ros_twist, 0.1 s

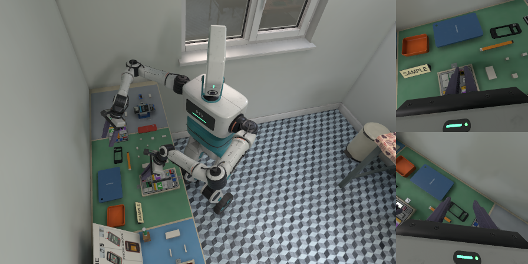R 528 -336 982, 50 -3 -87, -7 -100 -1, 70. L 497 -69 880, 44 -31 -84, -59 -81 -1, 14. Base. Camera 824 588 2122, -48 -42 -77, -70 71 5

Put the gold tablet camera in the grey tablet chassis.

right_twist: {linear: {x: 0.000, y: 0.000, z: 0.000}, angular: {x: 0.00, y: 0.00, z: 0.00}}
right_gripper: {position: 0.070}
left_twist: {linear: {x: -0.088, y: -0.002, z: 0.000}, angular: {x: 0.00, y: 0.00, z: 0.28}}
left_gripper: {position: 0.012}
cmd_vel: {linear: {x: 0.000, y: 0.000}, angular: {z: 0.00}}
